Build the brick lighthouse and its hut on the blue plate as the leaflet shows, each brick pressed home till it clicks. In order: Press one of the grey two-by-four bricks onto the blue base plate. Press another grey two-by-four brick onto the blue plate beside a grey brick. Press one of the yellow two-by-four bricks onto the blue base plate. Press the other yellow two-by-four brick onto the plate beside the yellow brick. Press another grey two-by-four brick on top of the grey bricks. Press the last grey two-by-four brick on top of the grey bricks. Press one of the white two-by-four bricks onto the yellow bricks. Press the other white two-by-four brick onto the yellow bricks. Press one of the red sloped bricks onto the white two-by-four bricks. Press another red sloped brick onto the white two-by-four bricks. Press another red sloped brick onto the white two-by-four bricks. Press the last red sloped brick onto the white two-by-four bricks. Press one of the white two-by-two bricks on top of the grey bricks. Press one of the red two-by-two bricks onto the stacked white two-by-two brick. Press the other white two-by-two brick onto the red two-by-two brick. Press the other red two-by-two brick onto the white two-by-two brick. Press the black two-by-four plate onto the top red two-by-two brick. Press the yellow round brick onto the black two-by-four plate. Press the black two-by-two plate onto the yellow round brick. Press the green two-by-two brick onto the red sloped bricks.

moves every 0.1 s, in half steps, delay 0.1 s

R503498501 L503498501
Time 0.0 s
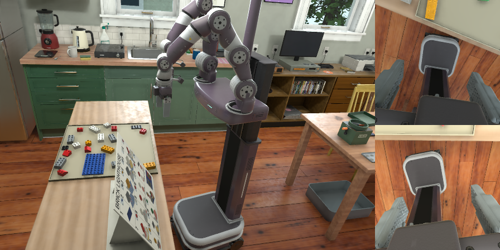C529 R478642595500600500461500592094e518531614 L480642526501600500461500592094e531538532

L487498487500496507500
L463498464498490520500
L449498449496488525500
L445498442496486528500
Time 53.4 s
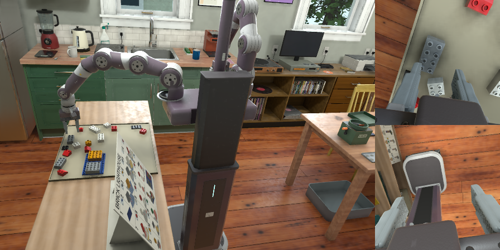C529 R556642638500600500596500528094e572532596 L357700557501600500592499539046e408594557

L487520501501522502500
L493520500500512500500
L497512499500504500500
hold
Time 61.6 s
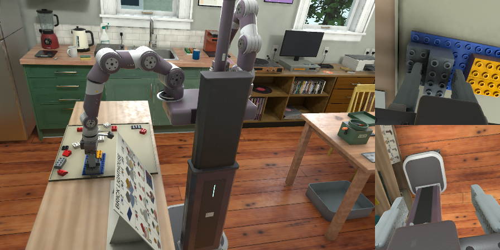C529 R556642638500600500596500528094e572532596 L401706503500600500481500598044e424583517

L504492502
L497482502
L487472501500502500500
L462464502500506500500
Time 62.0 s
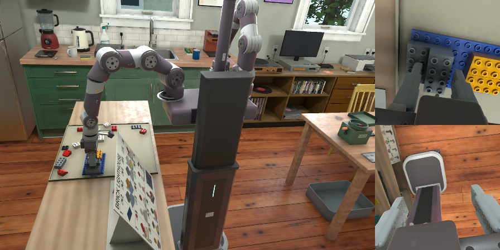C529 R556642638500600500596500528094e572532596 L401704504500600500481500598044e424582518

L436466505500510500534
L416474508500514500500
L407486508500516500500
L402498507500516500500
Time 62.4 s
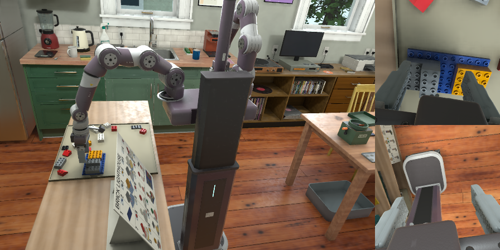C529 R556642638500600500596500528094e572532596 L389698504500600500487500599078e421580521

L404506506500516500500
L411516506501514502500
L422522506499512503500
L449526504499508503500
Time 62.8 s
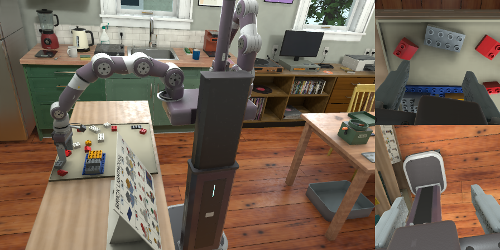C529 R556641638500600500596500528094e572532596 L368699505501600500499500600078e414593525

L476526503499504503500
L493518500
hold
hold
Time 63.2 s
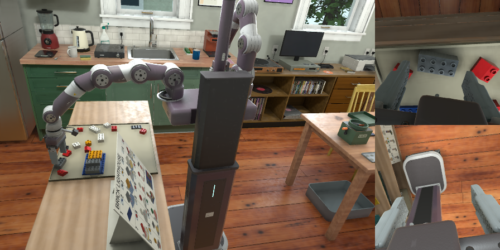C529 R556642638500600500596500528094e572532596 L361704506500600500503500600078e412604526

L501498502
L501500502
L501510502
L503520501
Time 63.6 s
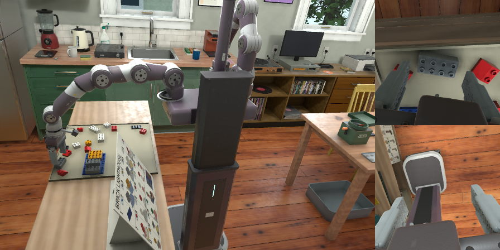C529 R556642638500600500596500528094e572532596 L361705506500600500503500600078e412604526

L503526501
L503528501
L501522502
L501514502
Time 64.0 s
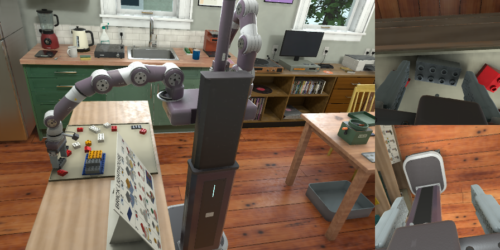C529 R556642638500600500596500528094e572532596 L361711506500600500503500600078e412610526

L501506502
hold
hold
L502498499500498500460
L503498501500498500460
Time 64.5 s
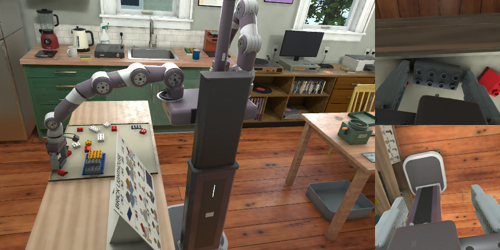C529 R556642638500600500596500528094e572532596 L361712506500600500503500600078e412612526

L503498501500500500460
L501498502500500500490
L500498500500500500490
L503498501500500500490
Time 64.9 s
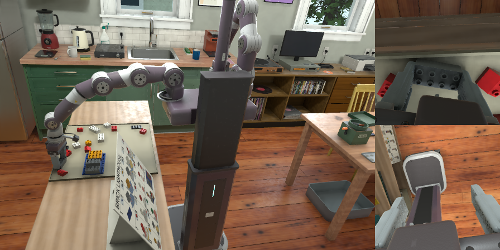C529 R556642638500600500596500528094e572532596 L361712506500600500502500600062e412612526

L503498501
hold
hold
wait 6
L507480500500504500500
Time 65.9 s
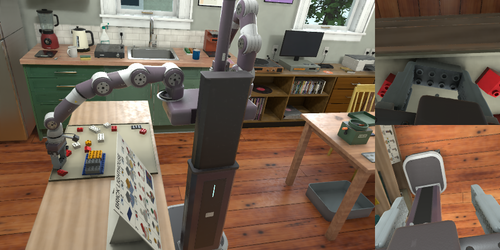C529 R556642638500600500596500528094e572532596 L361712506500600500502500600062e412613526

L515464498500510500500
L525456495500520500500
L535460493500530500500
L540462493500538500500
